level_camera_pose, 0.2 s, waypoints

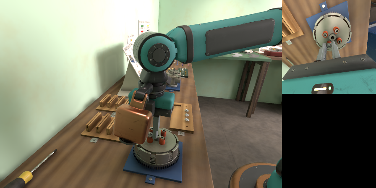R 29 283 387, 1 100 0, 94 0 -33, 17. Camera 371, 0 39 92, 100 -1 0
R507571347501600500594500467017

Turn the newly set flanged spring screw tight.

R507571347500600500560500420000
